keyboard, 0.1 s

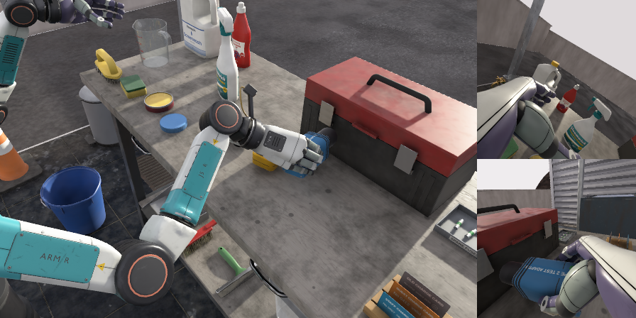R 146 544 651, 51 72 48, 78 -15 -60, 56, tips 15 11 123, 21 82 123, 4 82 123, -13 82 120, -28 85 106. L -333 363 1001, 93 38 -5, -7 2 -100, 93, tips 15 10 122, 21 -103 119, 4 -105 123, -13 -106 119, -28 -102 98. Camera 1553, 0 66 75, 100 1 0

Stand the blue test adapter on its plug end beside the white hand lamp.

R> a4 r6 w5 k3 q2 l1 x15 thumb 1 1 -1
